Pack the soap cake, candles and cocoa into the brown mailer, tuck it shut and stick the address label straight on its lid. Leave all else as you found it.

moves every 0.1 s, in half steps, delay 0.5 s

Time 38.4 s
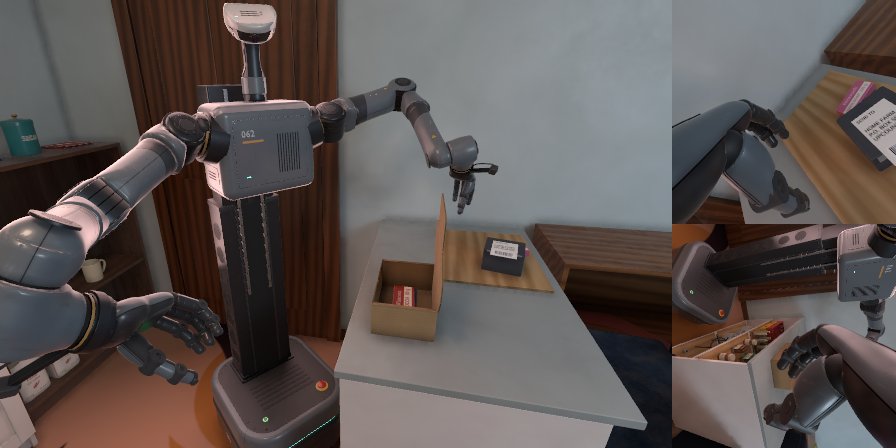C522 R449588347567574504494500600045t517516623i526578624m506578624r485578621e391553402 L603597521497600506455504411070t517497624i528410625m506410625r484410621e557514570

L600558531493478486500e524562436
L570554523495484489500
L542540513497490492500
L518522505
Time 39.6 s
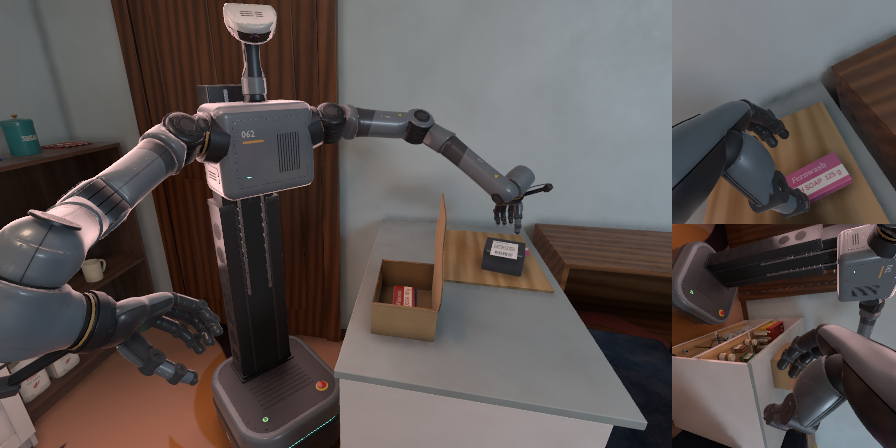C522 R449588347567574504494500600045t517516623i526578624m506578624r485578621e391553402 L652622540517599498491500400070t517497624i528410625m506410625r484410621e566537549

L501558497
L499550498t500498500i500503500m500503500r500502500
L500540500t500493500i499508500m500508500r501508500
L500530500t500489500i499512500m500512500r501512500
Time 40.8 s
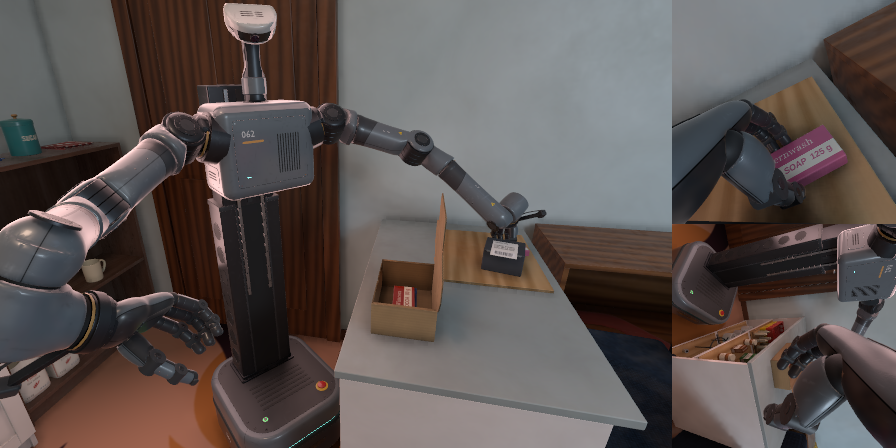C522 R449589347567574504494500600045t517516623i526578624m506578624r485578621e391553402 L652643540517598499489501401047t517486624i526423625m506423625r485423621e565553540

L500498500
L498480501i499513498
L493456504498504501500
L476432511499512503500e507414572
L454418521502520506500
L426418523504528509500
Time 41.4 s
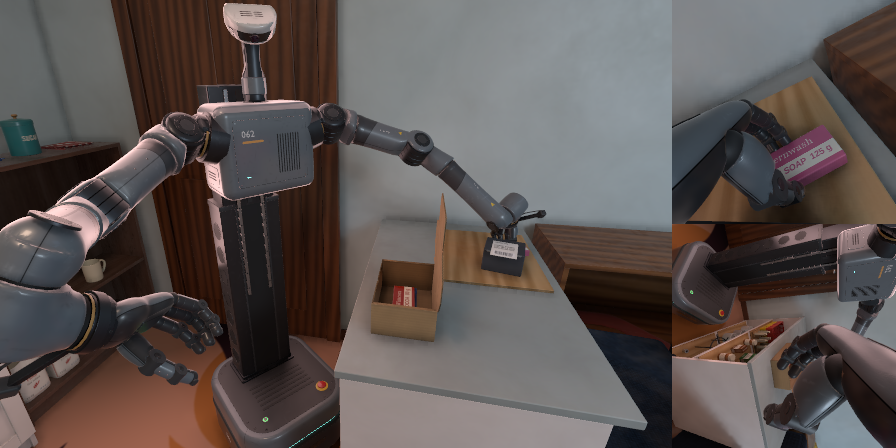C522 R449589347567574504494500600045t517516623i526578624m506578624r485578621e391553402 L652643540517598499489501401044t517485623i526424624m506424625r485424621e565553540

R500500500 L404426518504536514500
L386440506507540517500
R498500501 L379452492509540521500
L374466484512540521500
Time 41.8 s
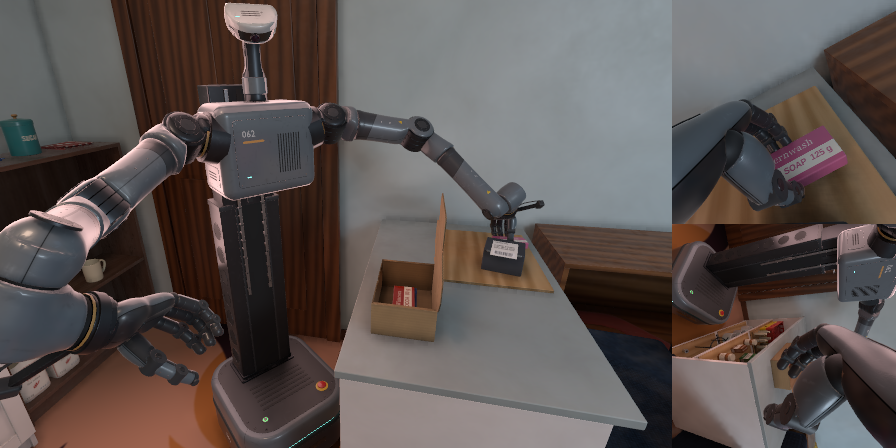C522 R449588347567574504494500600045t517516623i526578624m506578624r485578621e391553402 L649633541516599498483500401044t516485623i526424625m506424625r485424621e566543549

L374476481512538521500
L372486477514538524500
L371492476515536526500
L372498470515534526500
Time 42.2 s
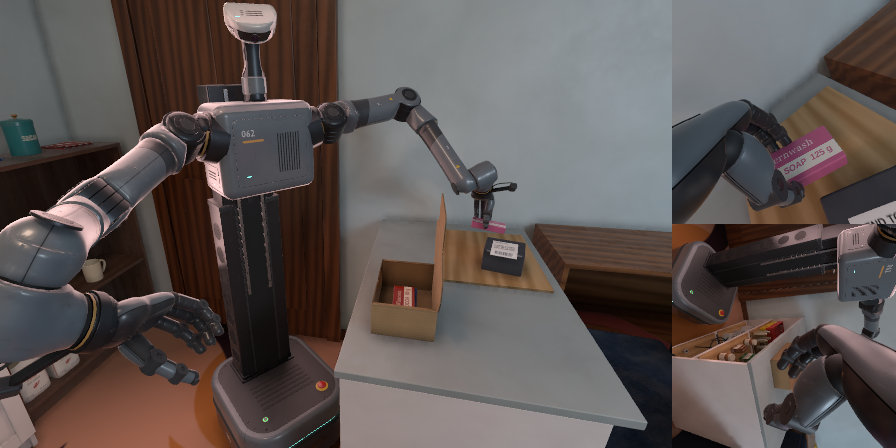C522 R449588348567574504494500600045t517516623i526578624m506578624r485578621e391553402 L627618544506600499458501409044t516485623i526425625m506424625r485424621e559521569

L377502464517532525500
L411502468512524518500
L455500480508512512500
L478500486504506507500
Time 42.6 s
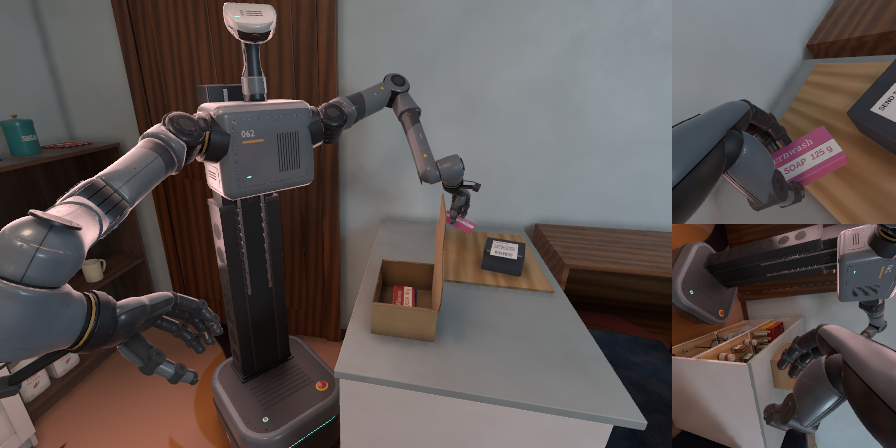C522 R449588348567574504494500600045t517516623i526578624m506578624r485578621e391553402 L599613539491599509434500425044t516485623i526425625m506424625r485424621e551510577

L484500487503504505500
L482500488503504505500t503478497m500508499
L479500487503504505500
L481500486502504503500
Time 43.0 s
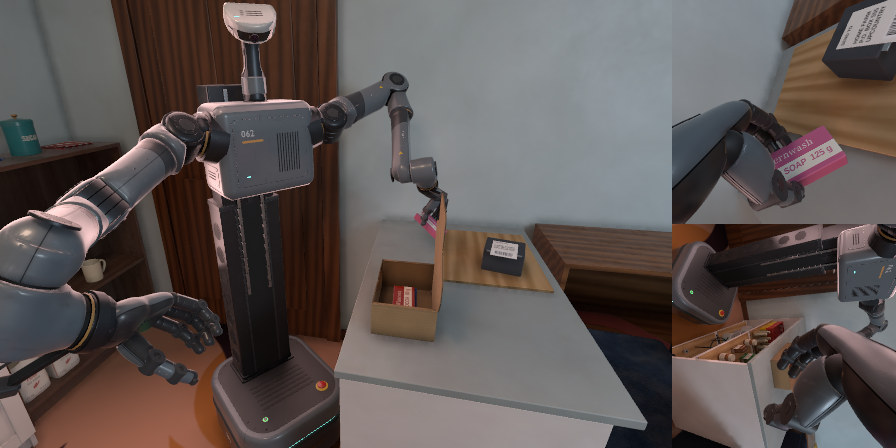C522 R449589348567574504494500600045t517516623i526578624m506578624r485578621e391553402 L577613533480596521421497439044t516485623i526425625m506424625r485424621e550509578

L484498487502504503500
L482498488502502503500
L481500486504504502500
L481500486505504504500
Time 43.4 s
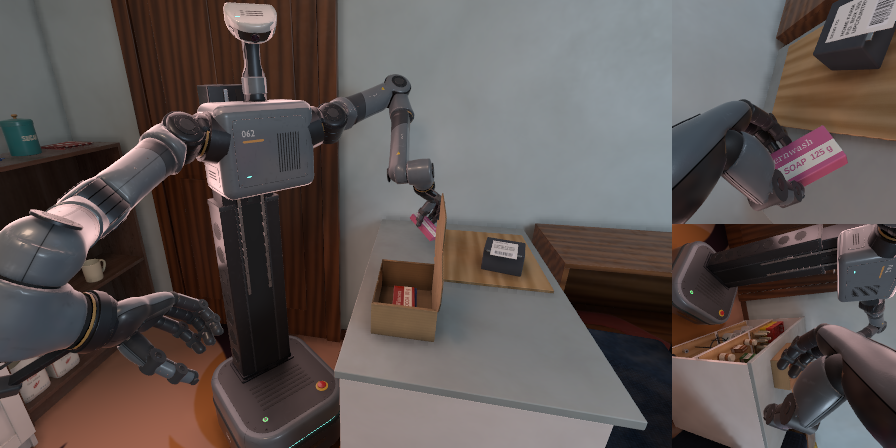C522 R449589348567574504494500600045t517516623i526578624m506578624r485578621e391553402 L573613531477594524419495442044t517485624i526425625m506424625r485424621e552511577

L481500486503504505500e508522497
L472498473503506505500e510548501
L461498459503506505500t501478496e516572499
L456496448503508505500e519586489
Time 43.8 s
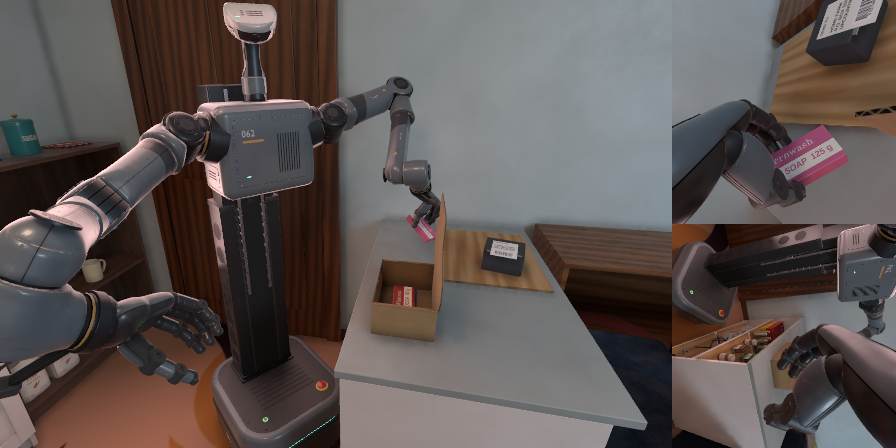C522 R449589348567574504494500600045t517516623i526578624m506578624r485578621e391553402 L569613528476593526418495444044t517485624i526424625m506424625r485424621e553513575

L458494444503510505500
L454494425498514501500
L452490400491516497500e528572433
L455490383480522492500e528550419
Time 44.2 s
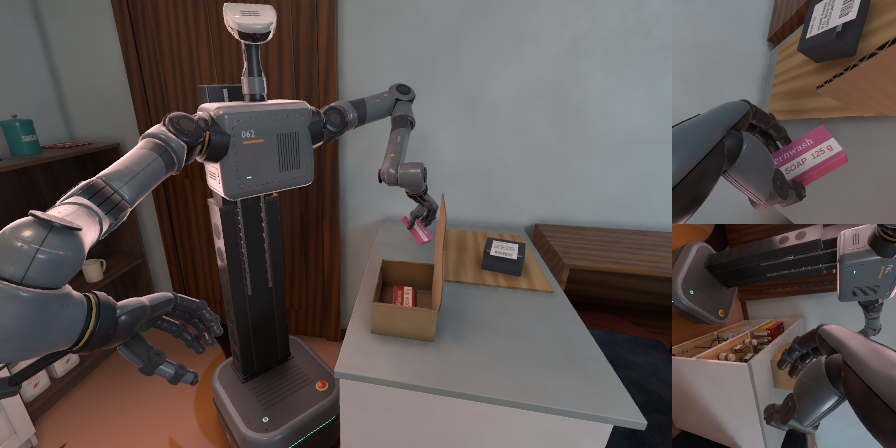C522 R449589348567574504494500600045t517516623i526578624m506578624r485578621e391553402 L564613524474592531415494447044t518485624i526424625m506424625r485424621e555518574

L463494376471528488500e520544422
L467508378463532488500e508548437
R500498500 L471522385458538487500
L476534396458542487500
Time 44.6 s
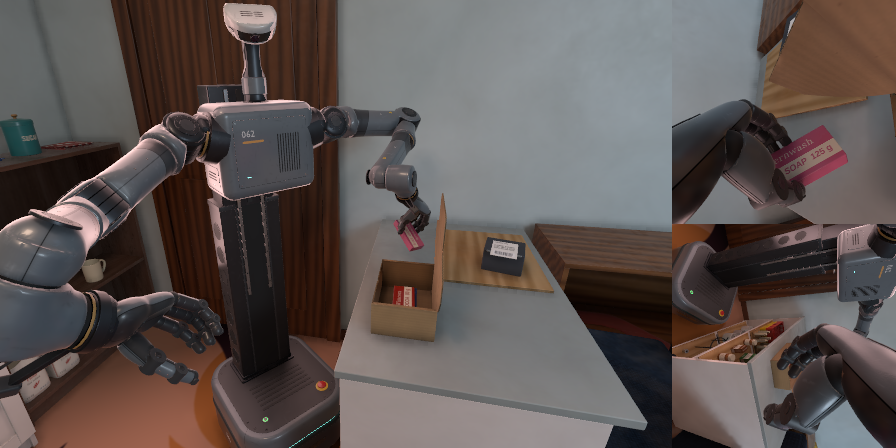C522 R449588348567574504494500600045t517516623i526578624m506578624r485578621e391553402 L555612509475591532411492454044t517485624i526424625m506424625r485424621e560537569

L478544406458544487500
L482540426462540490500
L486530447468534492500
L491518472479522494500
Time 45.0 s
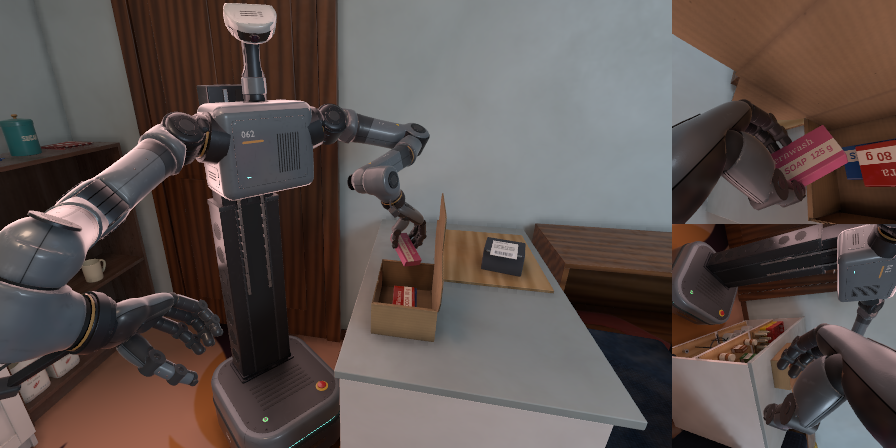C522 R449589347567574504494500600045t517516623i526578624m506578624r485578621e391553402 L547612482488598515403492476044t517485624i526424625m506424625r485424621e564548552

L496508491
hold
L503500501498502501500
hold
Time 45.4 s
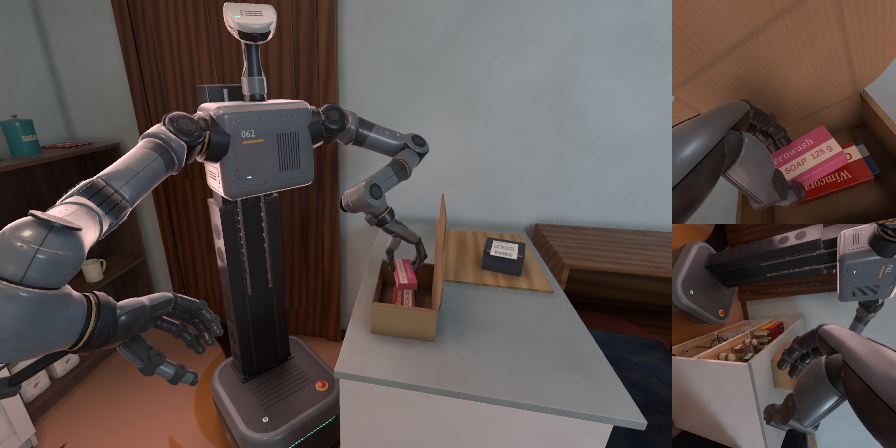C522 R449589347567574504494500600045t517516623i526578624m506578624r485578621e391553402 L543620463497599489400498507044t517485624i526425625m506424625r485424621e563556547

L501498502
hold
hold
L506514501500506500500
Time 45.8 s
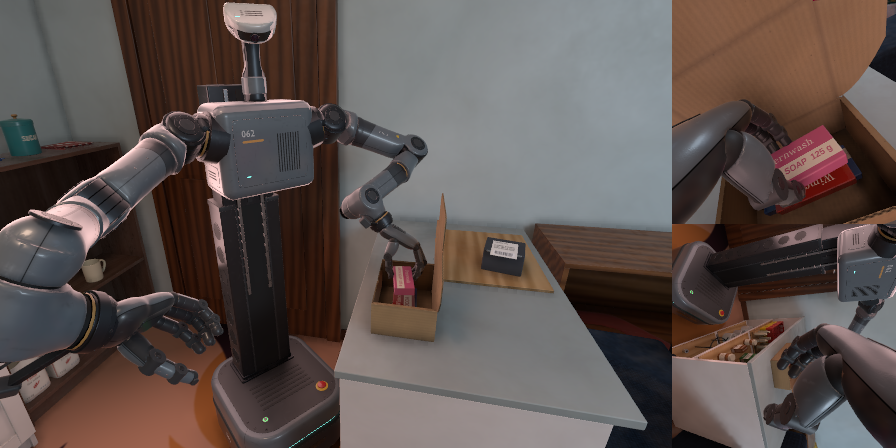C522 R449588347567574504494500600045t517516623i526578624m506578624r485578621e391553402 L542622460498598483401500514044t517485624i526425625m506424625r485424621e562557548

L513530501500512500500
L514544503500512500500t500478496r500502500
L509546503500508500500
L504538502500504500500e498508497
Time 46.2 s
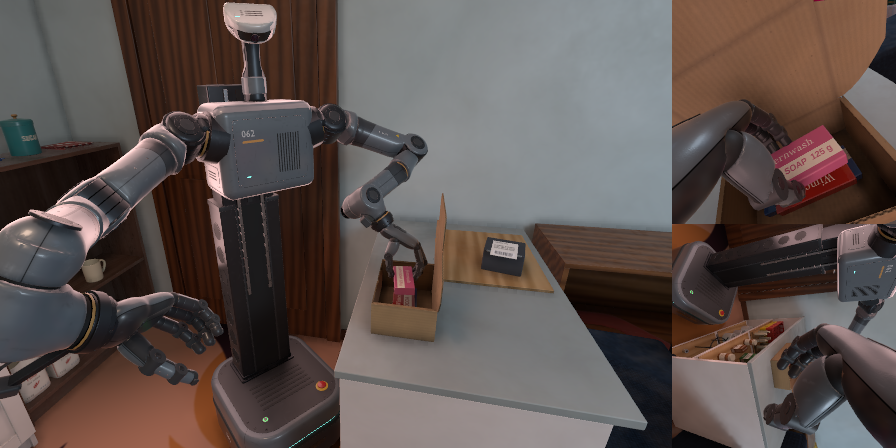C522 R449588347567574504494500600045t517516623i526578624m506578624r485578621e391553402 L542622460497598482401500515044t517485624i526425625m506424625r485424621e562557549

L500528500t501483497i500509498m500506498r500502500
L499514498t501494500i500503500m500502500r500501500
Lt501500500i500499500m500499500r500499500
Lt500501500i500498500m500499500
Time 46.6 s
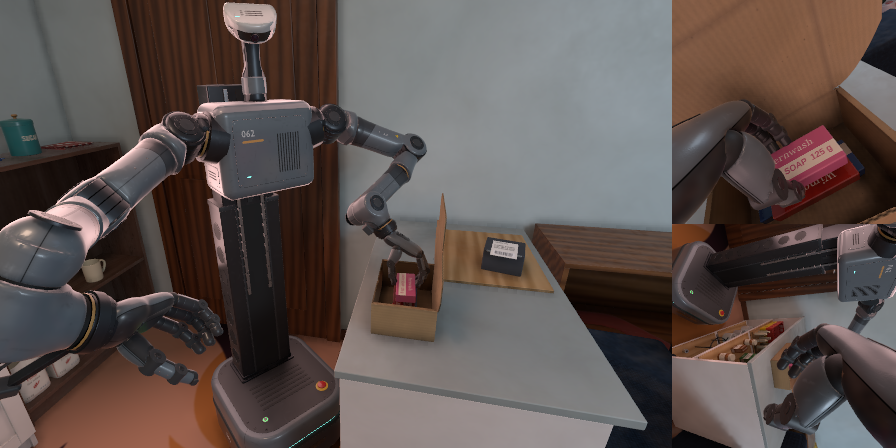C522 R449588347567574504494500600045t517516623i526578624m506578624r485578621e391553402 L545629460496598483402500522044t516485624i526425625m506424625r485424621e562557551

Lt500501500i500498500m500498500r500498500
Lt500502500i500498500m500498500r500497500
Lt500505500i501495500m500493500r499494500
Lt501508500i501491500m500491500r499491500
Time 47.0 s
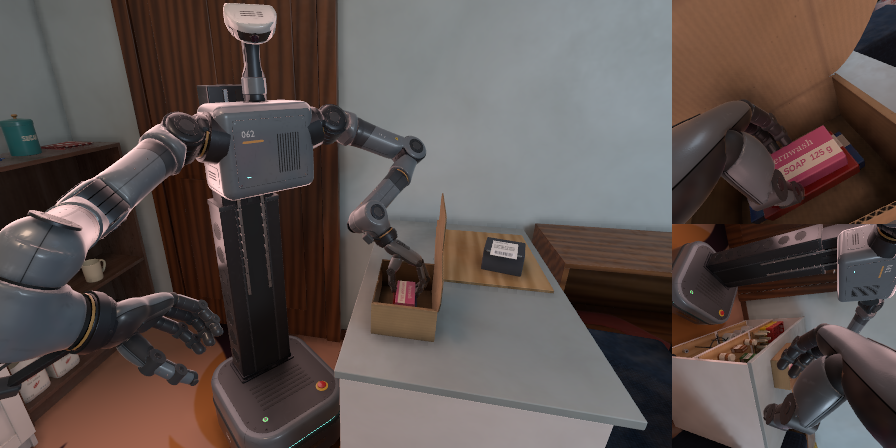C522 R449589347567574504494500600045t517516623i526578624m506578624r485578621e391553402 L545634460496598483403500523046t516486624i526424625m506424625r485423621e561559550

Lt501505500m500493499
Lr500496500
hold
Lt500499500
hold
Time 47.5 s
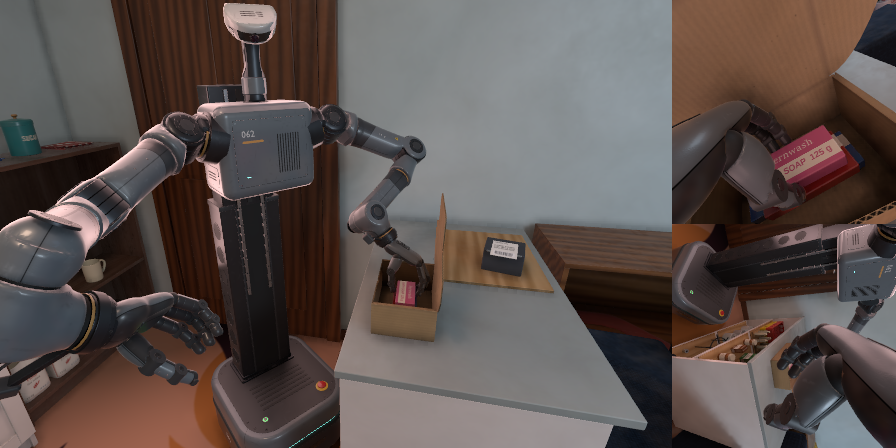C522 R449589347567574504494500600045t517516623i526578624m506578624r485578621e391553402 L545634460496598483403500523052t516489624i527421625m506420625r484420621e561559551

hold
R497506514e477498506 L501478502
R495512525e461496509 L500456500
R494510521 L496442493502504499500
R497502509 L488442482504510495500
L478460460508524490500
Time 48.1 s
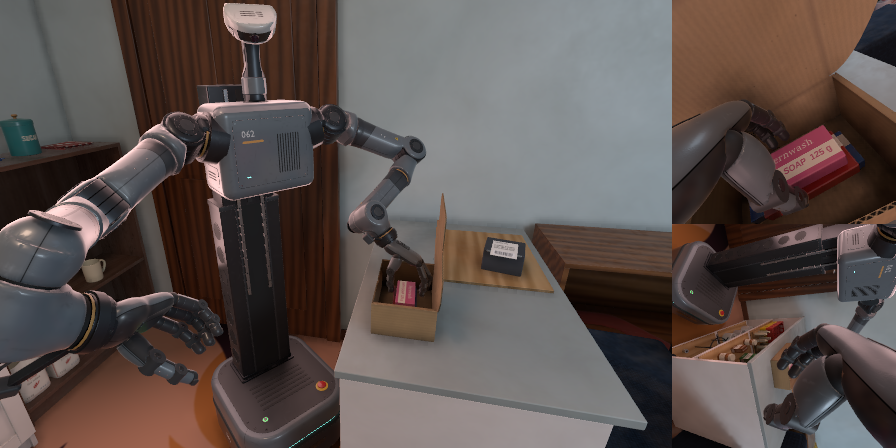C522 R449589347567574504494500600045t517516623i526578624m506578624r485578621e391553402 L545634460496598483403500523064t517493624i527413625m506413624r484413621e561559551

L469482439512538485500t500498500i500502500m500503500r500502500
L468494435511548481500t500496500i500504500m500505500r500505500e504506442
L473492441506554479500m500505500e505492458
L480480456502558482500t500496500i500504500m500505500r500505500e509476484
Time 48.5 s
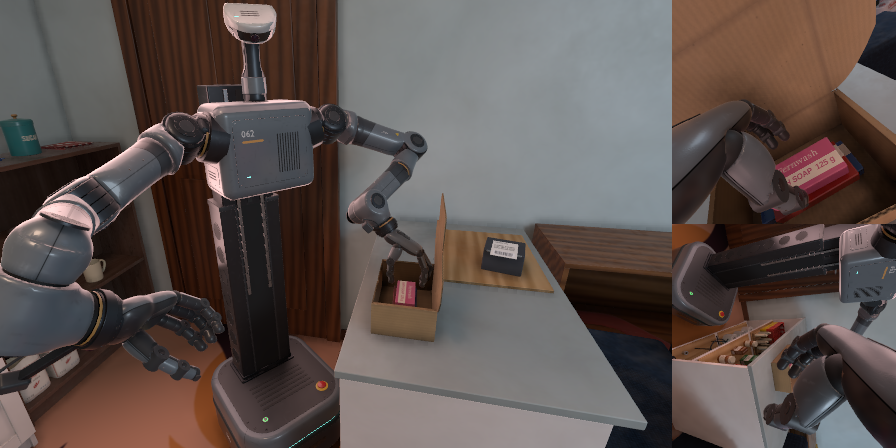C522 R448590351567574504494500600045t517516623i526578624m506578624r485578621e385553403 L544624460496599483403501525064t517493624i527413625m506413624r484413621e563555551

L489468469499560484500t500496500i500505500m500505500r500505500e511462509
L495456474497562485500e511450524
L496450476497562485500t500497500i500504500m500502500e511444531
L492446474498562487500i500502500e508444523
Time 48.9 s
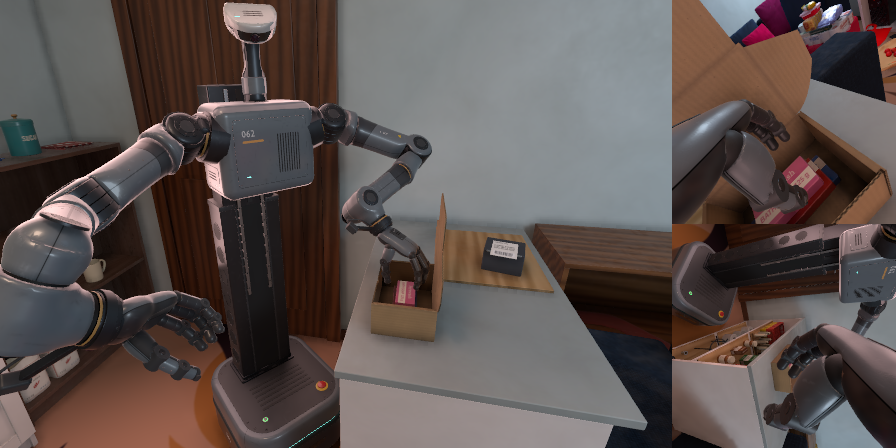C522 R448590351567574504494500600045t517516623i526578624m506578624r485578621e385553404 L538621447504599490415509553058t517491624i527416625m506417624r484416621e564556541

R500502500 L488446472498562487500t500491499i500505499m500503499e507444517
L483444468497560485500t500499500i500501500m500501500
L479440466499560484500i500499500m500499500
L476436463499560484500
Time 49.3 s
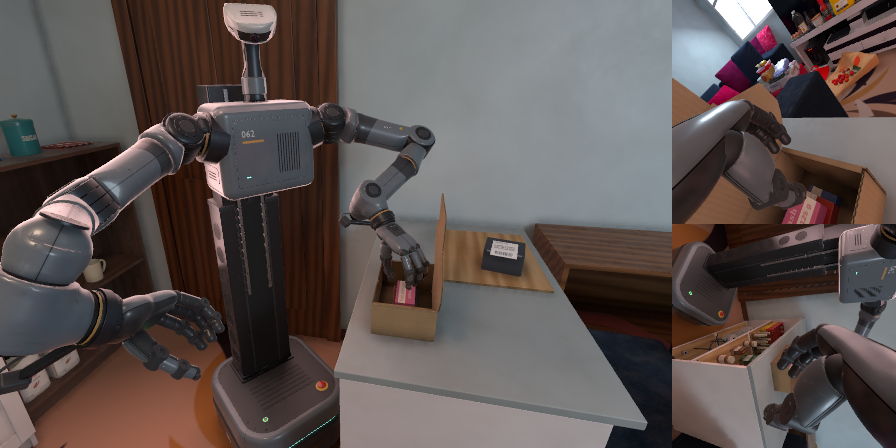C522 R448590351567574504494500600045t517516623i526578624m506578624r485578621e385553404 L536613440512598486449518584049t517487624i526421625m506422625r485421621e566549541

L473432463499562484500
L471430464499562484500
L471428464498560482500e494416466
L476436468496554483500e488412465
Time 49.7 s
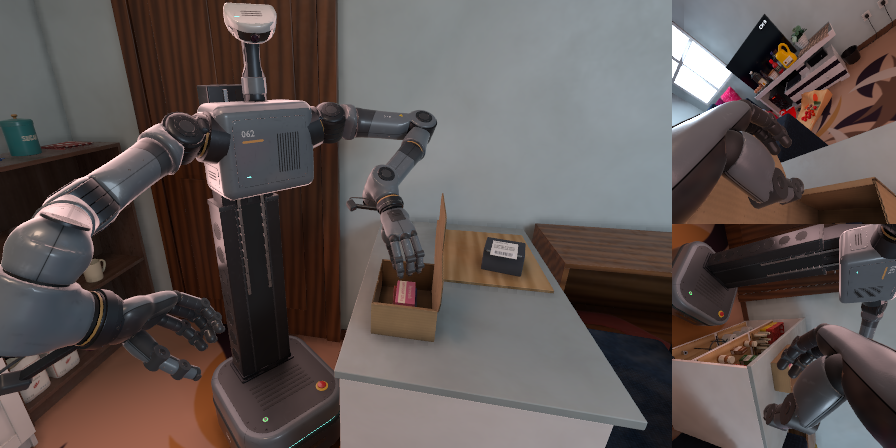C522 R448590351567574504494500600045t517516623i526578624m506578624r485578621e385553404 L533602433515596478493523597042t517482624i526424625m506423624r485421621e567537544

L479444473496550486500
L484456477496542491500
L492468484497528492500
L498482489499520496500e473434475
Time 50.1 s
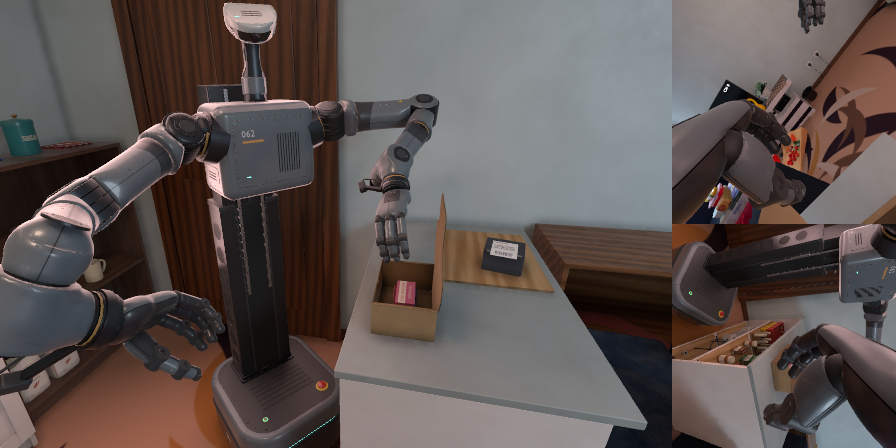C522 R448590351567574504494500600045t517516623i526578624m506578624r485578621e385553404 L528587425515594470540522589046t517485624i526422625m506422624r485421621e568525540

L500486493498516497500e474444479
L499486491498516497500e491482487
L497488492499516496500e511522498
L497490495498518497500e514536500
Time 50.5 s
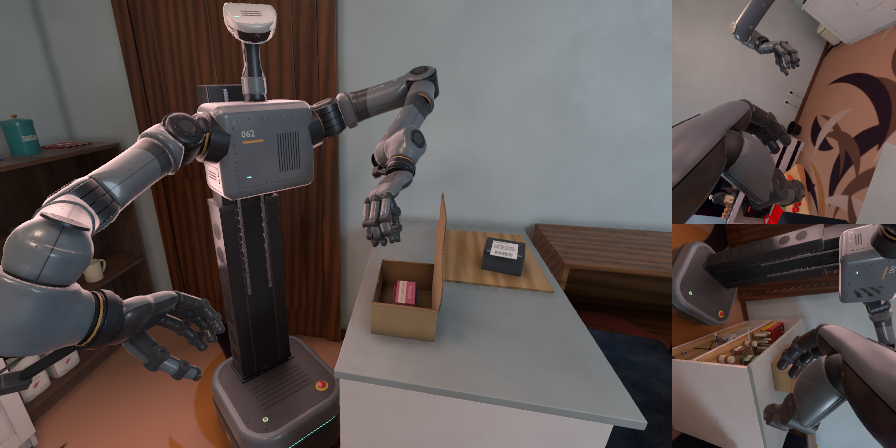C522 R448590351567574504494500600045t517516623i526578624m506578624r485578621e385553404 L524576419511592462569520569046t517485624i526422625m506422624r485421621e564505532

L501490490497526495500e518546498
L502488482496540493500e522566486
L506486477493552493500e520574472
L509488474488560493500e512570461
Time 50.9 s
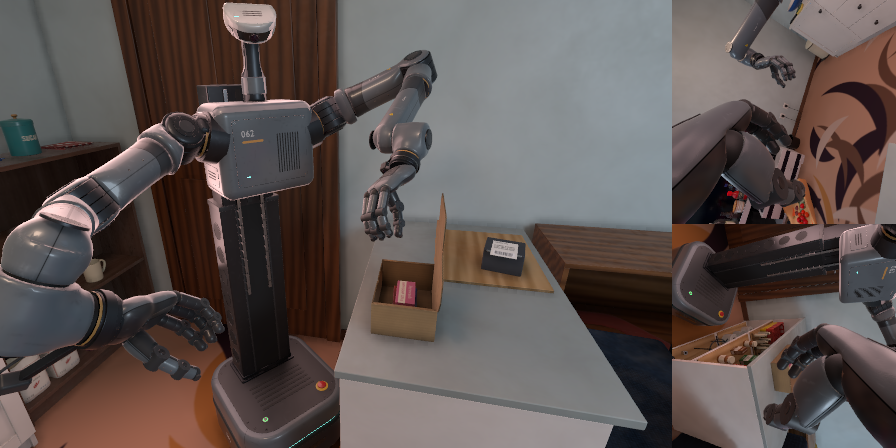C522 R448590351567574504494500600045t517516623i526578624m506578624r485578621e385553404 L524573416509590458578520560046t517485624i526422625m506422624r485421621e560496528

L512490475487562494500e503560447
L512490478487562492500e494546441
L510486479488560489500e487530437
L507480481488560489500e479516430
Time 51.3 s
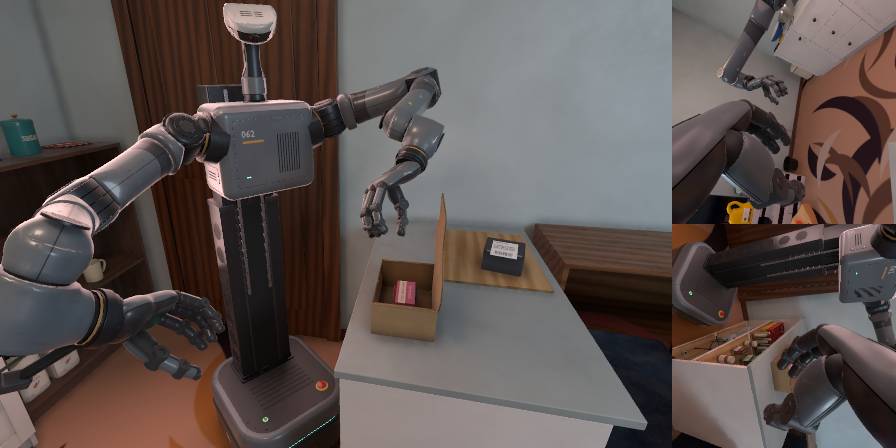C522 R448590351567574504494500600045t517516623i526578624m506578624r485578621e385553404 L524571413503589454590517539046t517485624i526422625m506422624r485421621e564506526

L503476483488560486500
L502474484488560486500
L501476487491552487500
L500488493494530492500
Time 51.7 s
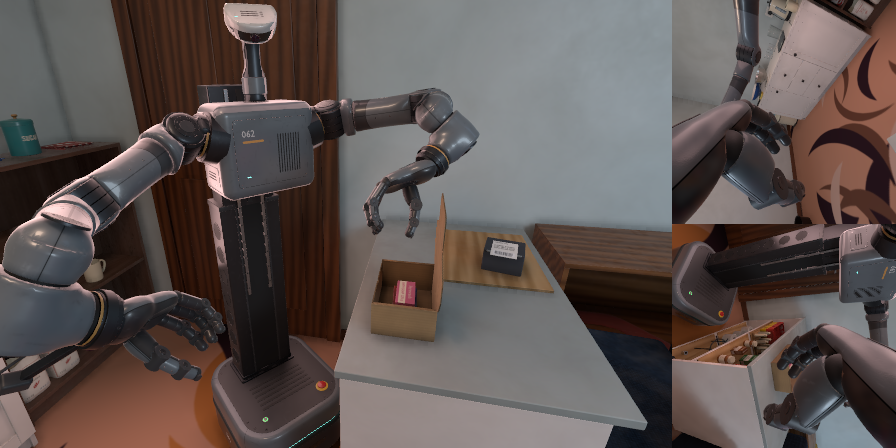C522 R448590351567574504494500600045t517516623i526578624m506578624r485578621e385553404 L526568408485584448599514493046t517485624i526422625m506422624r485421621e565519516

L501496497
hold
hold
hold
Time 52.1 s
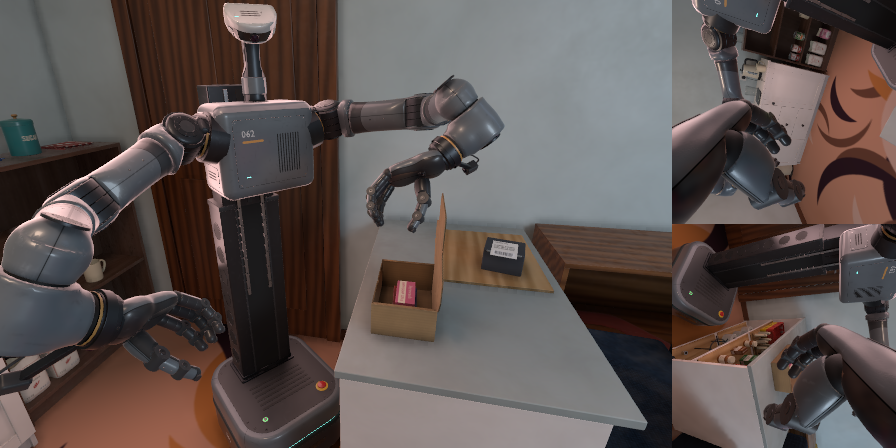C522 R448590351567574504494500600045t517516623i526578624m506578624r485578621e385553404 L526563404468581450587504450046t517485624i526422625m506422624r485421621e560522502

R502500499
B500500503
B499500512
L501500502 B497500526
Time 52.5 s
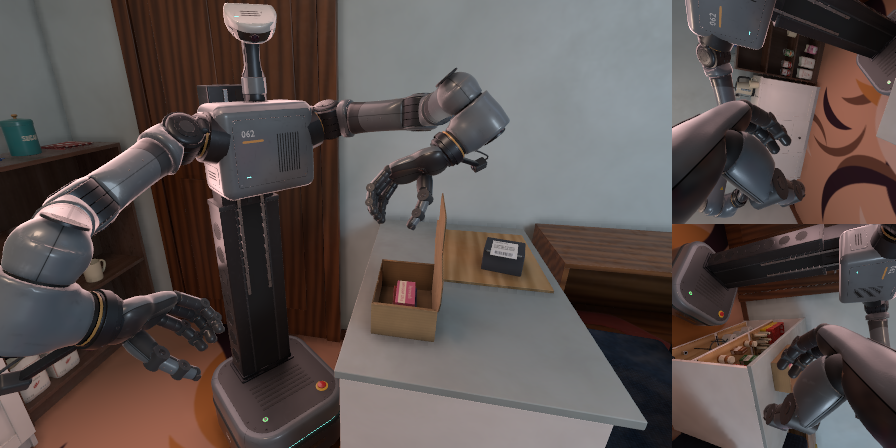C522 R448590351567574504494500600045t517516623i526578624m506578624r485578621e385553404 L526561404466581452582501443046t517485624i526422625m506422624r485421621e557522497

L505500504 B495500539
R505498504 B494500549
L503500505500498500500 B494500558
R503498501500498500500 B493500565
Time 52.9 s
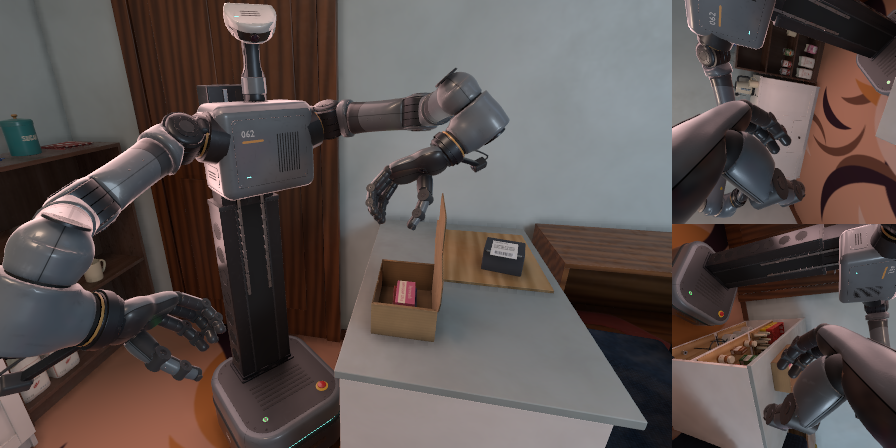C522 R449590351567574505493500600045t517516623i526578624m506578624r485578621e386553403 L526562404467581452583500444046t517485624i526422625m506422624r485421621e557522497

B492499571
R501500502 B491499575
L499498503 B491499579
L501498504 B491499579
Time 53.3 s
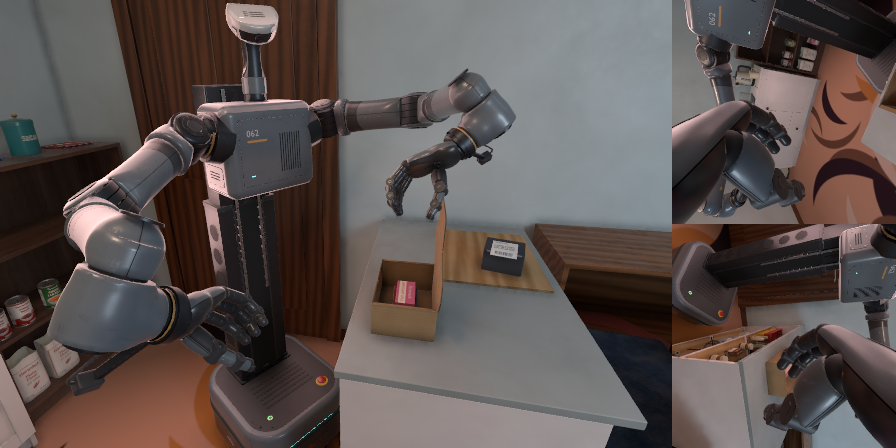C522 R468590355566574513481500598045t517516623i526578624m506578624r485578621e397553400 L539562418473581448589500454046t517485624i526422625m506422624r485421621e558522511

B492499577
B492499574
B492499568
B493499561
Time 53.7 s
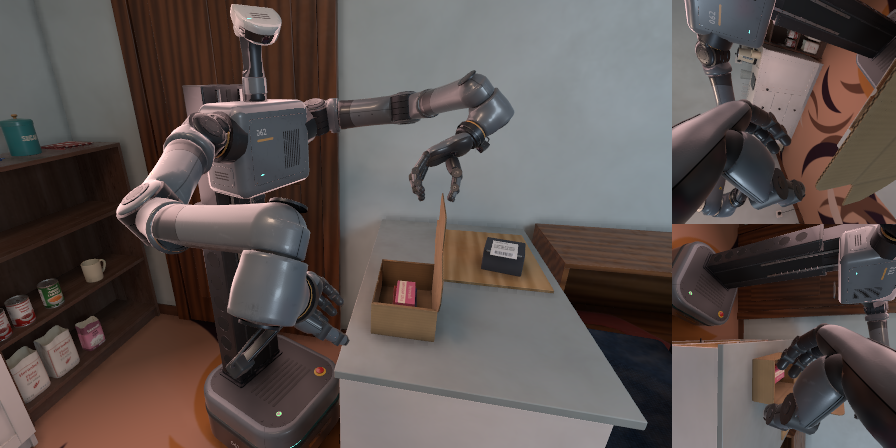C522 R501590368561574527460500592045t517516623i526578624m506578624r485578621e421553397 L556562444485581443597500475046t517485624i526422625m506422624r485421621e555522539

R497498499 B494500553
L498500497 B495500543
R498500497 L499500496 B496500533
B498500521
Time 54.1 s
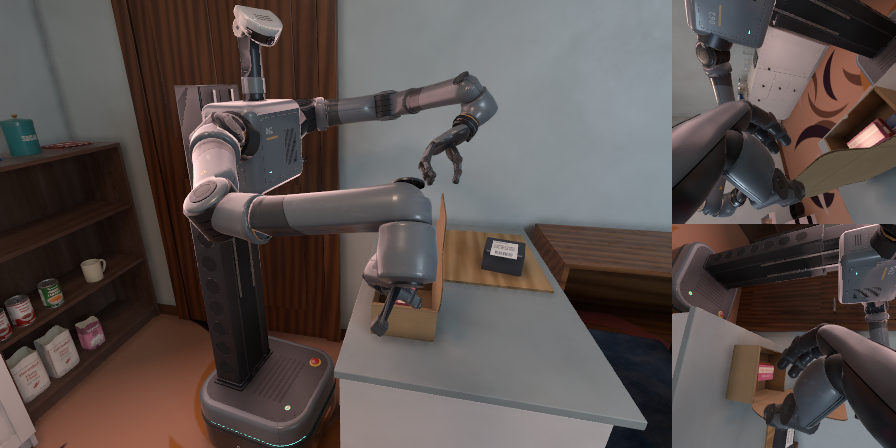C522 R531590389553574540440500580045t517516623i526578624m506578624r485578621e447553399 L568562476498581441600501498046t517485624i526422625m506422624r485421621e545522568

R498500497
R498502497500502500500 L499500496
R498502497
hold
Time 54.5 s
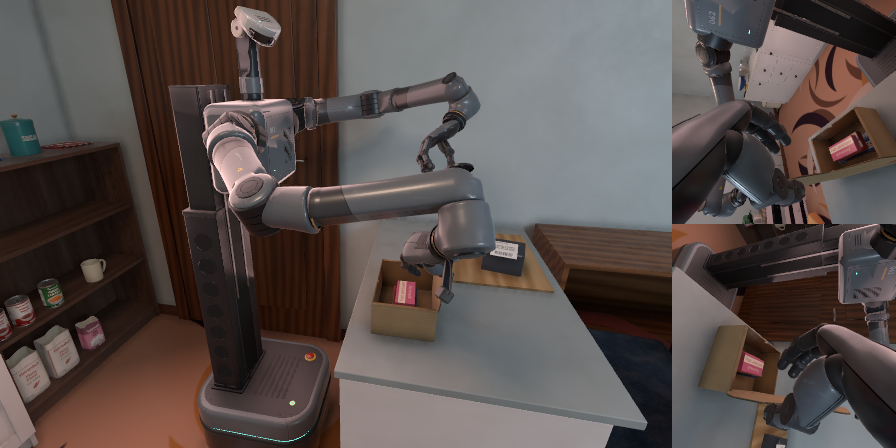C522 R548590407547574548429500570045t517516623i526578624m506578624r485578621e465553404 L571562498507581442599500513046t517485624i526422625m506422624r485421621e534522587

hold
hold
hold
hold
